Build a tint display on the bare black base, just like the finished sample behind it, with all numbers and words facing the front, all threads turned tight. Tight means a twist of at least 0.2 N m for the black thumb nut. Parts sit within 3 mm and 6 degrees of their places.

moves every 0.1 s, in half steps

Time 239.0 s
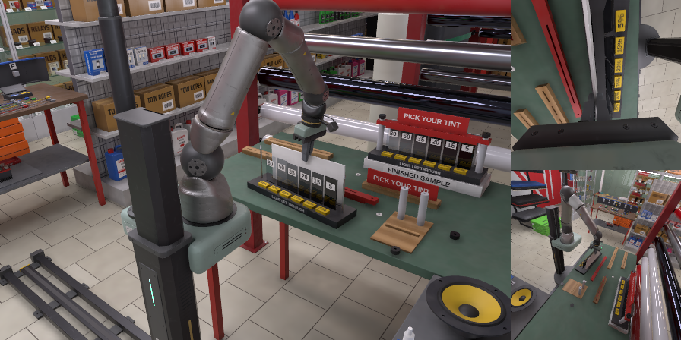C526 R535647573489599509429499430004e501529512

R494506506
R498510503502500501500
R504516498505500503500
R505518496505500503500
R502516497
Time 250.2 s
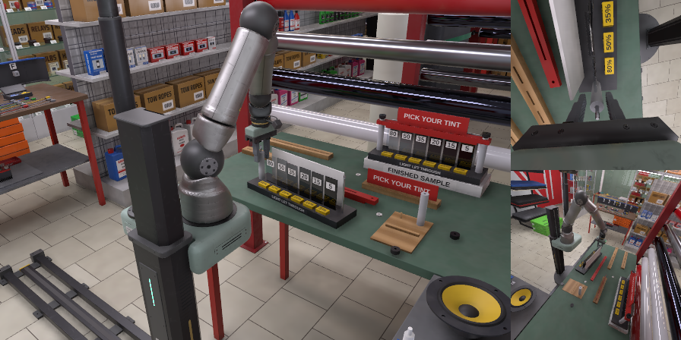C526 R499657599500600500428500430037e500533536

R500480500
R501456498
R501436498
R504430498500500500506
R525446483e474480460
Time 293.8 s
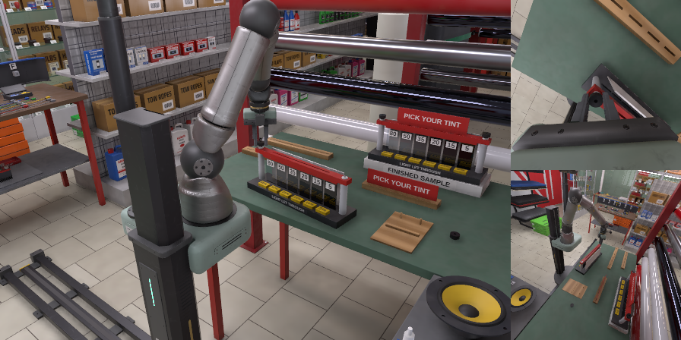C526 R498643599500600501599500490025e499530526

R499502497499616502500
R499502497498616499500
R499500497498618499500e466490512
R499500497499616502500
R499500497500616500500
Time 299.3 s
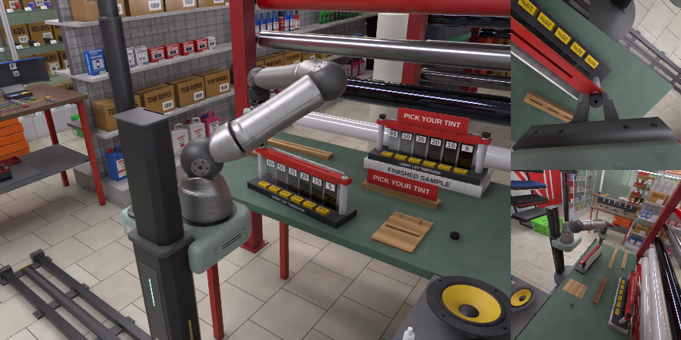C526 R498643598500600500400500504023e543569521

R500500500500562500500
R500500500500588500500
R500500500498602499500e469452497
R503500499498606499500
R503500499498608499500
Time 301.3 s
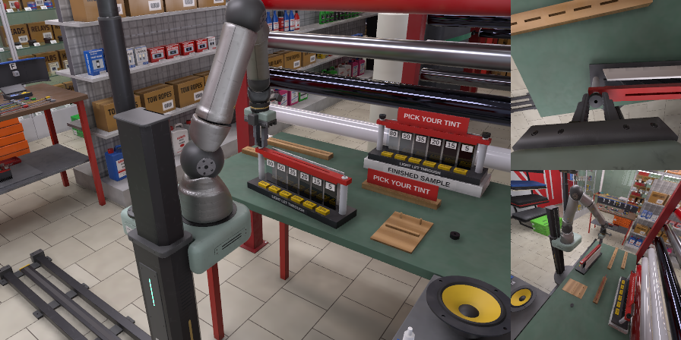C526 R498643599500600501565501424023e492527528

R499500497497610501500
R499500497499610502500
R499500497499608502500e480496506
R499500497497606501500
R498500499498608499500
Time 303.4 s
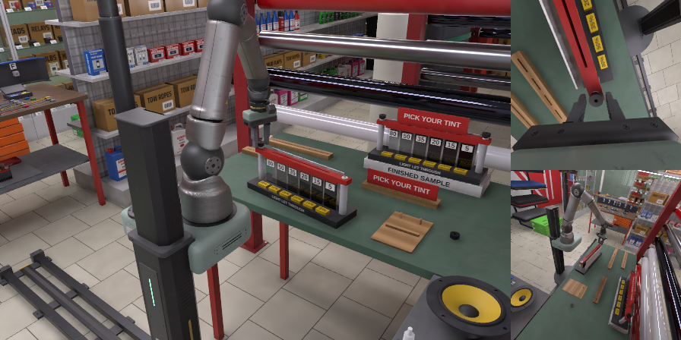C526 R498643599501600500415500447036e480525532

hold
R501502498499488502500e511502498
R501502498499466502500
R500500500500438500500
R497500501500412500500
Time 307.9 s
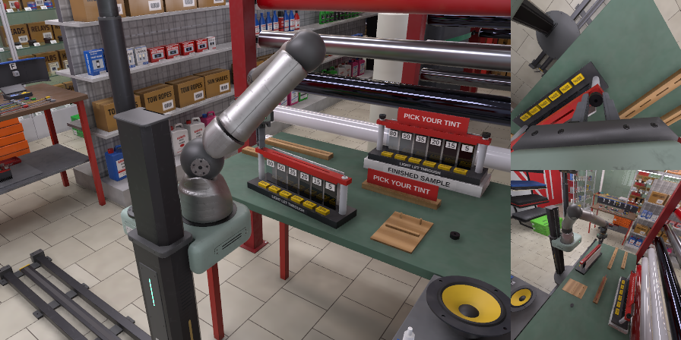C526 R498643599500600500486500599025e527548521

R501500498498608499500e446454506
R501500498498608499500
R501500498498608499500
R501500498498608499500
R501500498498610499500e442464513
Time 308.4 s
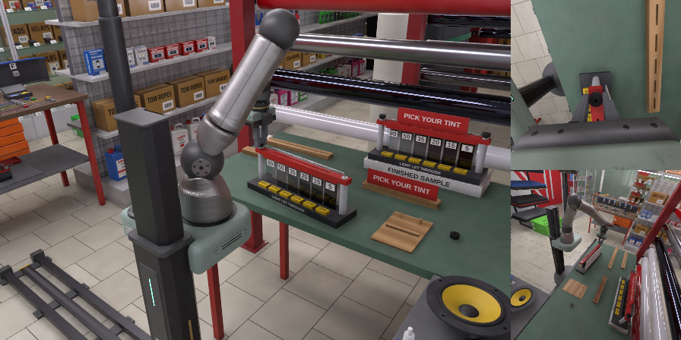C526 R498643599500600501578500563025e511535523

R501500498498608499500
R501500498498608499500
R499500497498608499500
R499500497500608500500e456482513
R499500497500608500500
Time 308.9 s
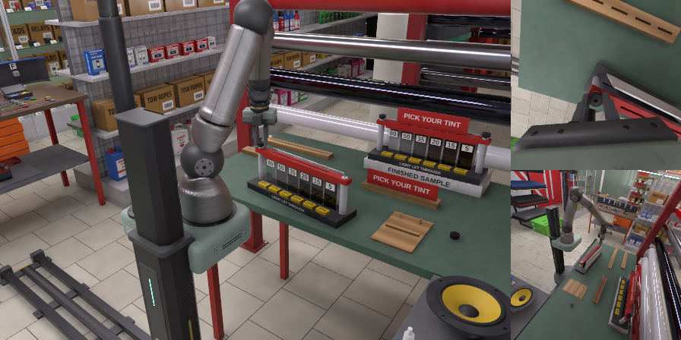C526 R498643599500600501594500465024e496529527

R499498497499608502500
R499498497497608501500
R498498499498608499500
R498498499500608500500e476494508
R498498499500608500500
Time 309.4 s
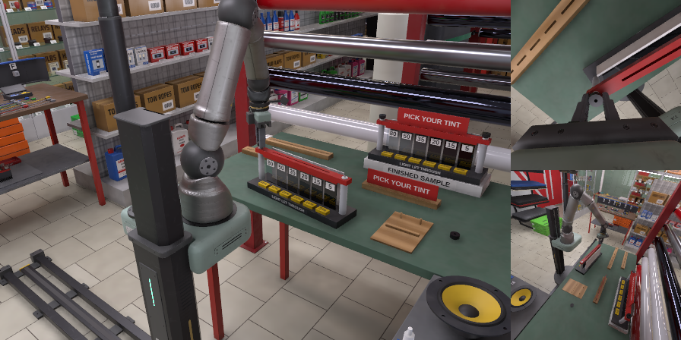C526 R498643599500600500518500402024e487526530

R498498499500606500500
R498498499500608500500
R498498499500608500500
R500498500500596500500
R500498500500574500500
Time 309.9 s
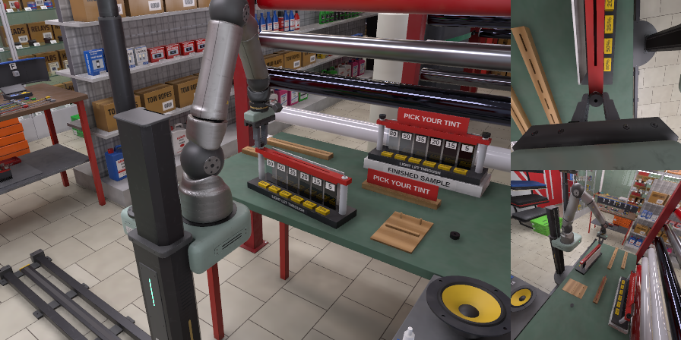C526 R498643599500600500428500431024e482525532

R500498500500546500500
R500498500500520500500
hold
hold
R500498500500500500512
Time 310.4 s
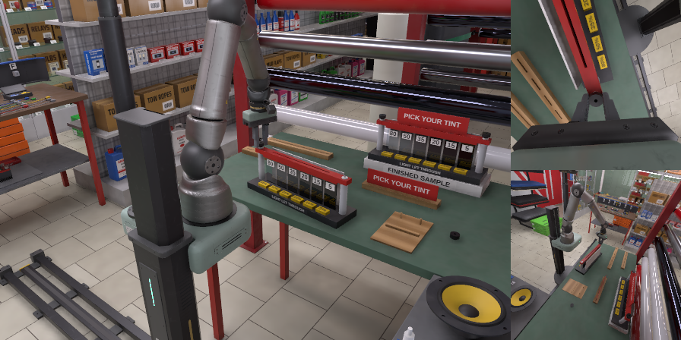C526 R498643599500600500415500448024e481525533

hold
R498500499499496502500
R500500500499476502500e511502498
R500500500500452500500
R500500500500424500500
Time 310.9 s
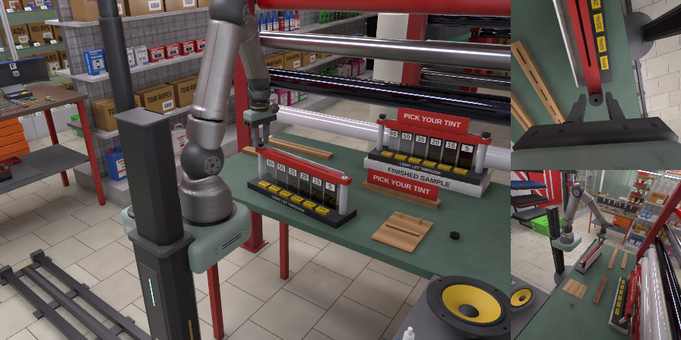C526 R498643598500600500426500433036e482525532

R500500500500402500500
R502500501500394500500e520504491
R500500500500392500500
R500500500500392500500
R498500499500392500500e525506490
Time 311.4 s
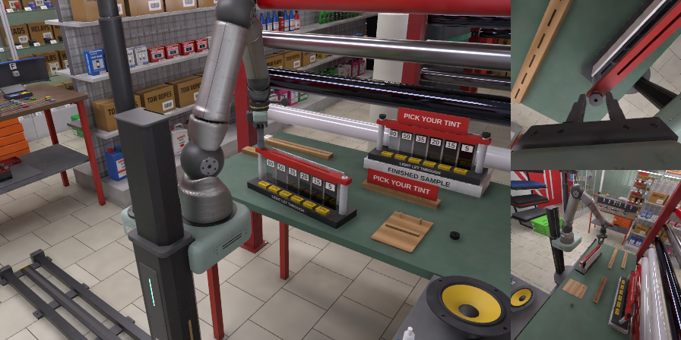C526 R498643599500600500514500401036e487526530

R500500500500392500500
R501502498499392502500
R500500500499392502500
R500500500502392501500e539512487
R500500500502392501500
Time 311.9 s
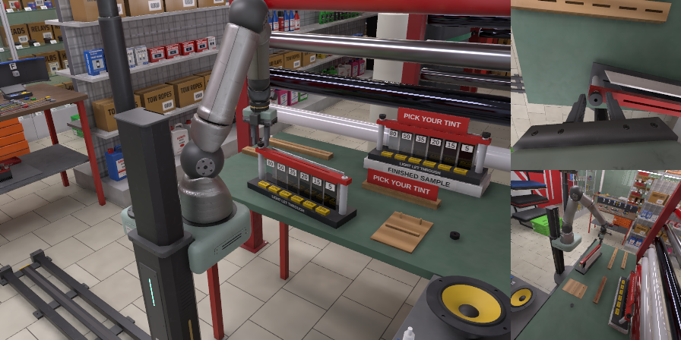C526 R498643599500600500588500452036e495528527

R500500500500392500500
R499500502500392500500e554524487
R500500500500392500500
R501502498500392500500
R500500500500392500500e561538486
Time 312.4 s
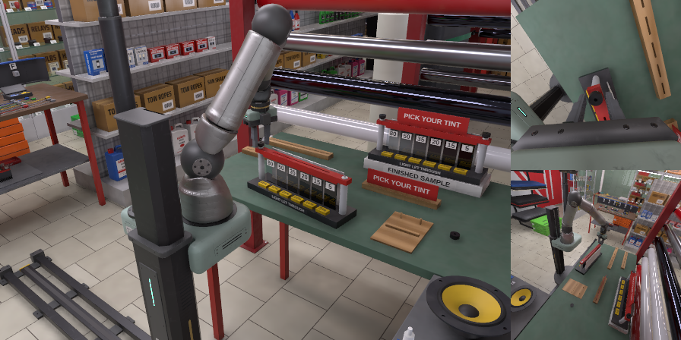C526 R498643598500600500581500559036e509535523

R500500500500392500500
R500500500500392500500
R498500499500392500500
R500502500500392500500e561552494
R503502499500392500500
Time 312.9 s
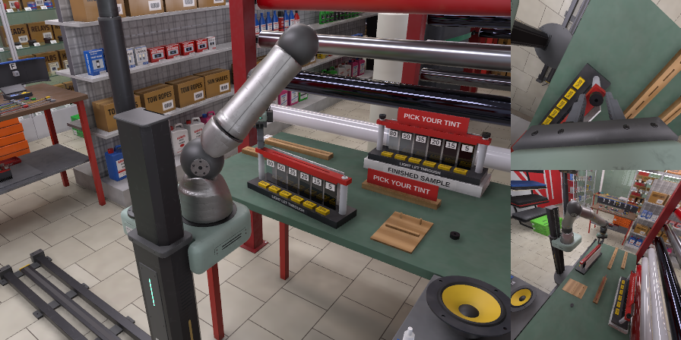C526 R498643598500600500491500600036e526547521

R500500500500392500500
R498500499500392500500
R500500500500392500500e544556502
R502500501500394500500
R500500500500396500500
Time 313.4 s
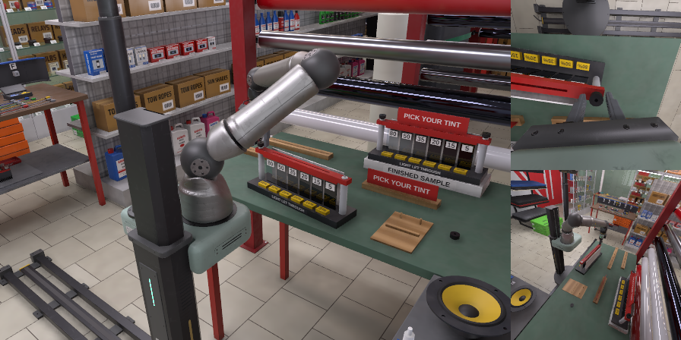C526 R498642598500600500410500544036e538562520

R498502499500414500500
R500502500499440502464e520536506
R499500502500468500500
R500500500500490500500
R500500500
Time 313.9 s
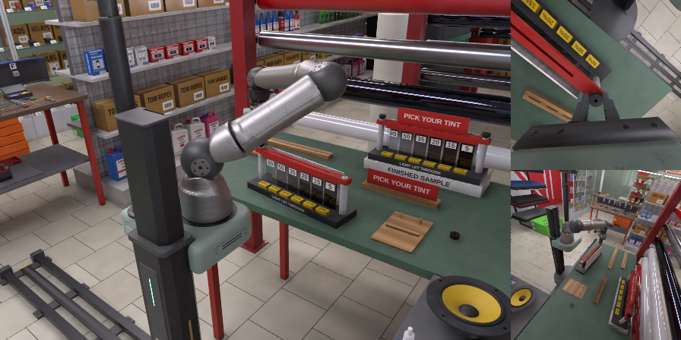C526 R498643598500600500400500497025e543569521

R500500500500504500500
R500500500500524500500
R500500500500548500500
R500500500500576500500
R500500500500596500500e471454498
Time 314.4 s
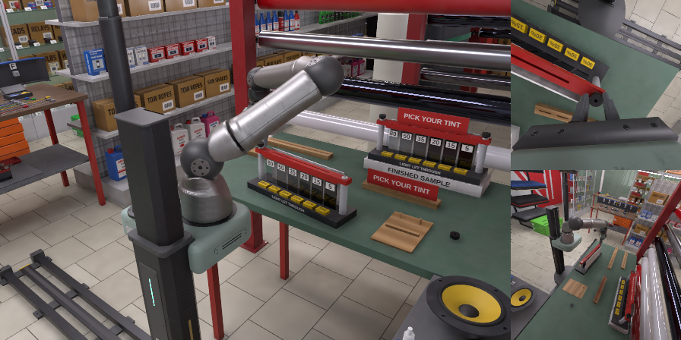C526 R498643598500600500405500531025e539563521

R500500500500606500500
R500500500500608500500
R500500500498608499500e457450501
R500500500498608499500
R501500498498610499500
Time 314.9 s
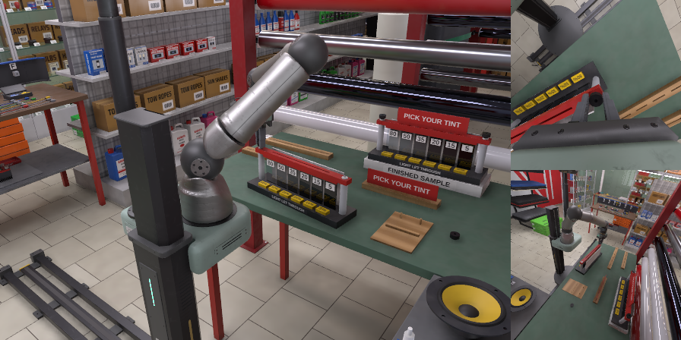C526 R498643599499600500476500597025e528550521

R501500498498608499500
R501500498498608499500e447454509
R501500498498608499500
R501500498498608499500
R501500498498608499500
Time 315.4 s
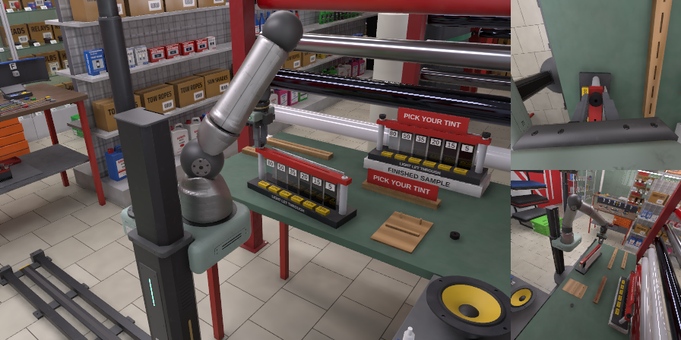C526 R498643599499600501571500570025e513536523

R501500498497608501500e442468513
R501500498497608501500
R499500497498608499500e448476514
R499500497498608499500
R499500497497608501500
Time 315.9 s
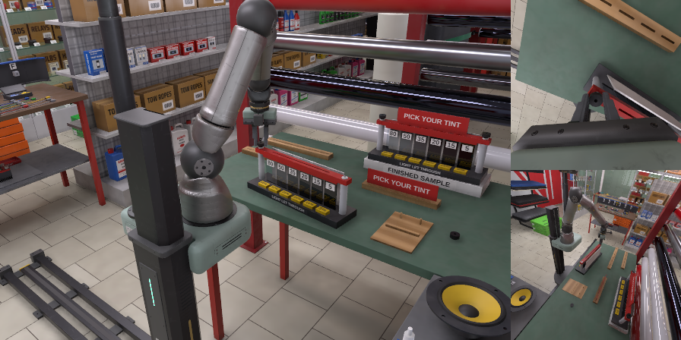C526 R498643599500600501597500475025e498529526

R499500497497608501500
R499498497498608499500e465488511
R499498497498608499500
R499498497500608500500
R498498499500608500500
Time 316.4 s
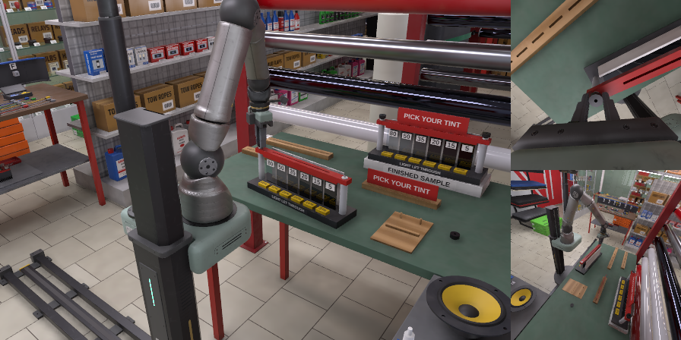C526 R498643599500600501529500404025e488526530

R498498499500608500500
R498498499500608500500
R498498499499608502500e487498506
R498498499499604502500
R498498499500584500500
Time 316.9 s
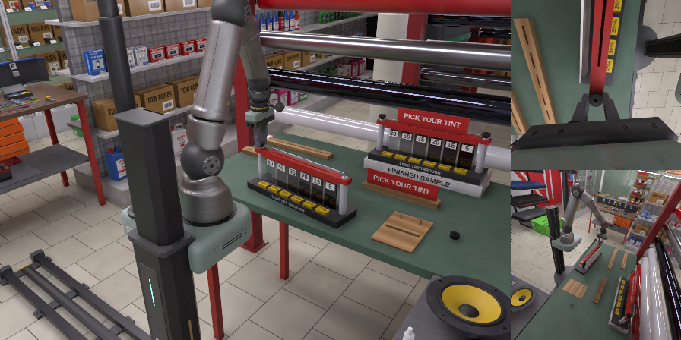C526 R498643598500600500434500425025e482525532

R498498499498562499500
R500498500500534500500
hold
hold
R500498500500500500511
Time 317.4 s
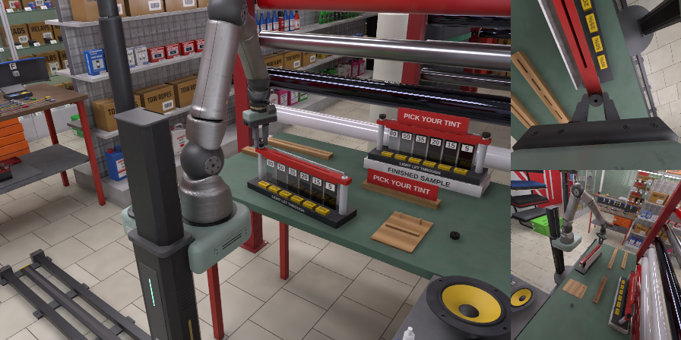C526 R498643598500600500415500448025e481525532

hold
hold
hold
R500500500500494500500
R498500499499474502500
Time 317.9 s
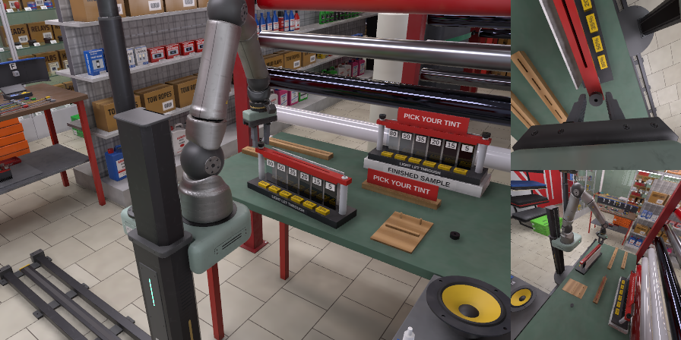C526 R498643598500600500416500446036e481525532

R500500500499450502500
R499502502500422500500e518504495
R500500500500398500500
R501500498500388500500
R500500500502386501500
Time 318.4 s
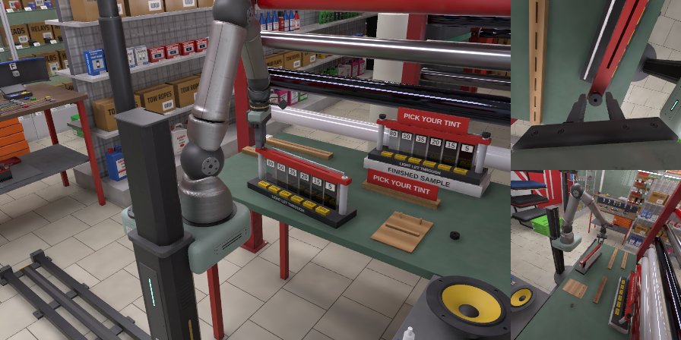C526 R498643598500600500477500403036e485525531

R499500502500384500500e527506491
R500500500500384500500
R500500500500386500500
R500500500500384500500
R500500500500384500500e541512488
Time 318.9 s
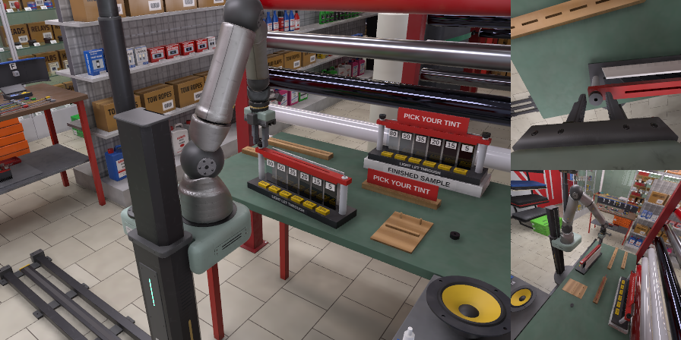C526 R498643599500600500577500436036e492527528

R500500500499386502500
R500500500499386502500
R500500500500386500500e553524484
R500500500500386500500
R500502500502386501500
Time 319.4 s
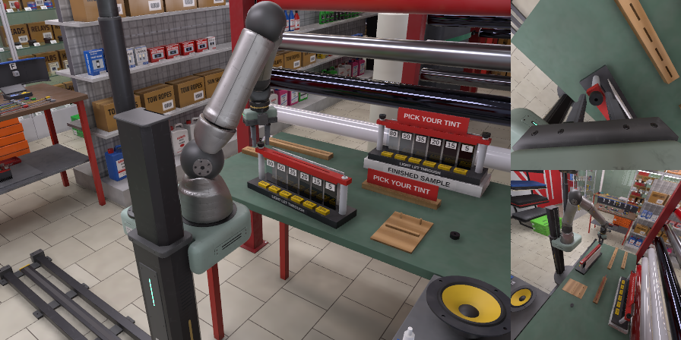C526 R498642598500600500593500538036e506533524

R500502500502386501500e564536486
R501500498500386500500
R500500500500384500500
R500500500500384500500e564552493
R500500500500386500500
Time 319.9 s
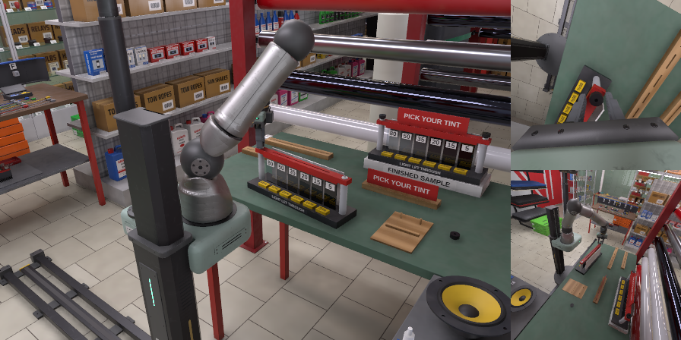C526 R498643598500600500509500600036e523544521

R500500500500386500500
R500500500500386500500e552558497
R500502500500390500500
R500502500500410500500
R498500499500434500494
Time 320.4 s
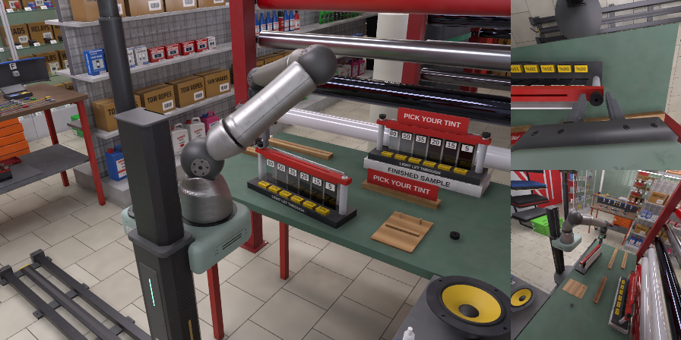C526 R498643598500600499420500560036e536559521

R500500500500464500500
hold
R499500502500500500494
hold
R500500500500502500494
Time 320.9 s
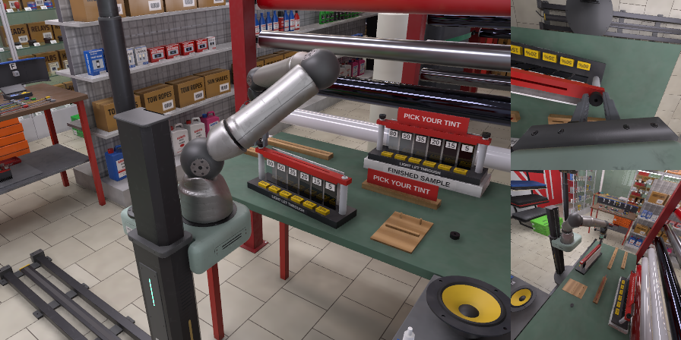C526 R498643599500600499412500547025e537561521

hold
R500500500500500500494
R500500500500504500500
R500500500500522500500e497494498
R500500500500546500500
R500500500500576500500
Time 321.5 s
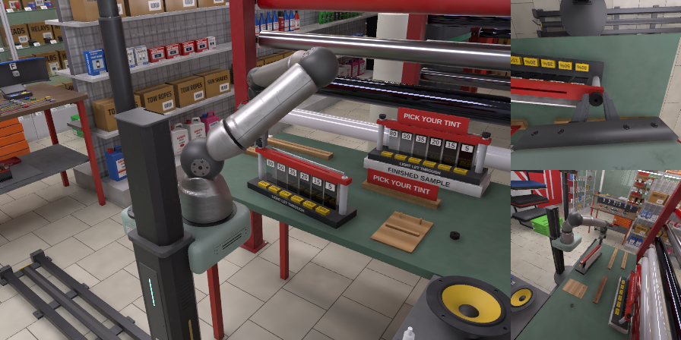C526 R498643599500600499422500562025e536558521

R500500500500598500500
R500500500500606500500e458450499
R501500498498608499500
R501500498498610499500
R501500498498610499500e444450507
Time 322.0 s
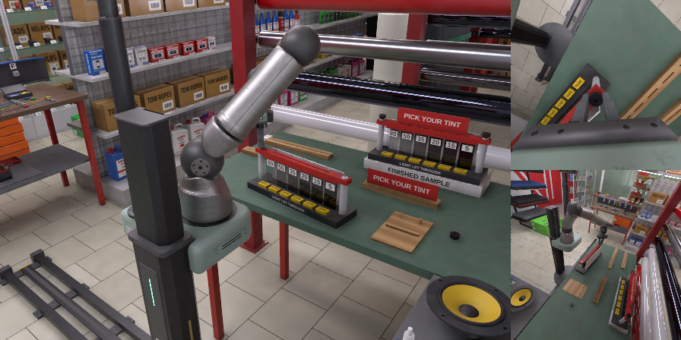C526 R498643599499600500509500600024e523545521

R501498498498608499500
R501498498498608499504
R501498498498608499500e440462512
R501498498498610499500
R501498498498610499500
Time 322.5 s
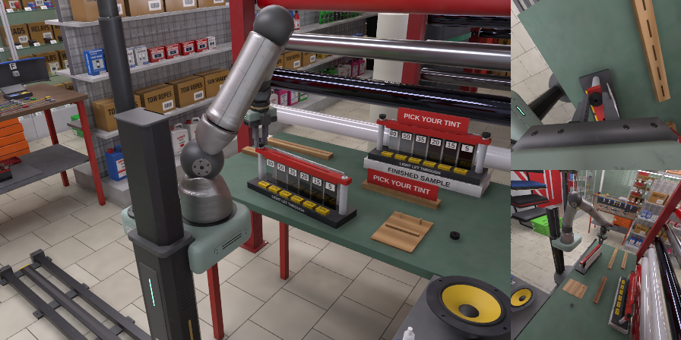C526 R498643599499600501585500553023e507533524

R499498497498608499500e445474515
R499498497498608499500
R499498497497608501500
R499498497497608501500
R499498497497608501500e465488511
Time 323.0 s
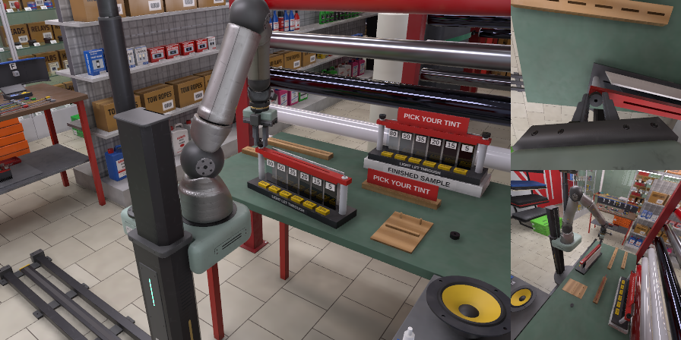C526 R498643599500600501584501445023e493527528

R499498497498610499500
R499498497498610499500
R498498499500610500500
R498498499500608500500
R500498500500590500504e488498504
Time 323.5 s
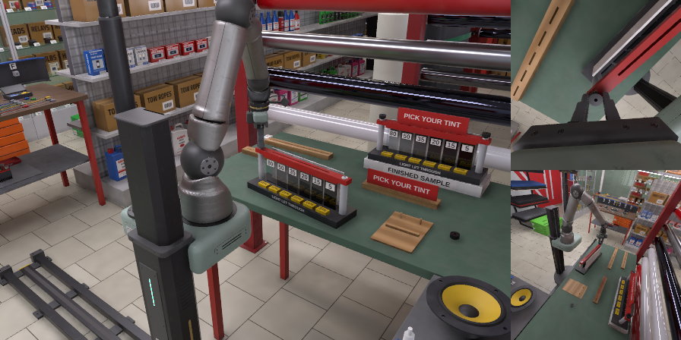C526 R498643599500600500498500400026e485525531

R501498498500564500500
R501500498500534500500
hold
R498500499500500500504
hold
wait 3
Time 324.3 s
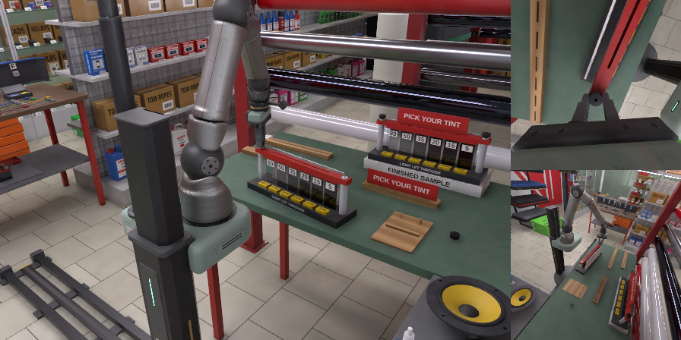C526 R498643599500600500468500405024e484525531

R500500500500520500500
R500500500500546500500
R500500500500574500500
R501500498500592500500
R500500500500582500504
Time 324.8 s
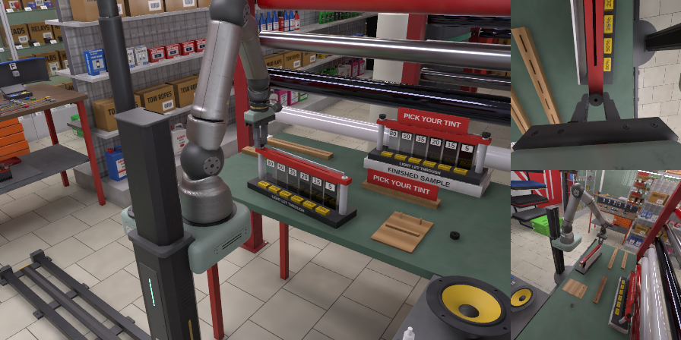C526 R498643599500600500433500426026e482525532

R500500500500560500500
R500498500500532500500
R500498500500512500500
R500498500500502500504
hold
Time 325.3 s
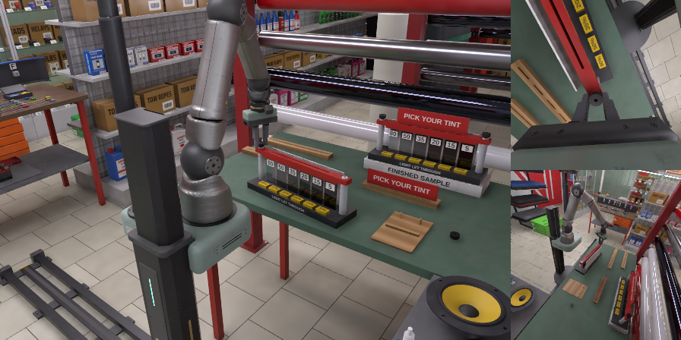C526 R498643599500600500410500456024e480525532

hold
hold
hold
hold
hold
hold
hold
R500500500500498500512
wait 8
R498502499
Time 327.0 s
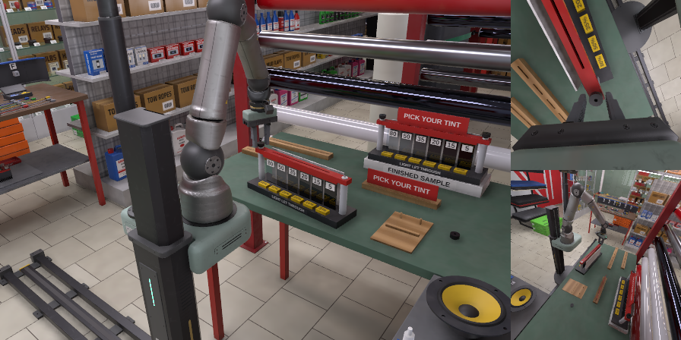C526 R498643599500600500411500455036e481525533

hold
R500500500
hold
R500496500
R500480500
R505464496500500500508
